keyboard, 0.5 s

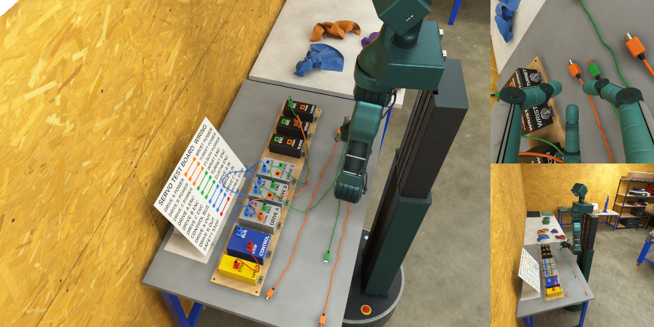R 355 1456 1315, -5 71 70, 5 71 -71, 32, tips 0 -24 152, 21 12 153, -21 12 152. Base. Camera 1556, -4 78 62, 100 5 0

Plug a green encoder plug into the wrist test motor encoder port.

> x1 B 20 -1 -7.5
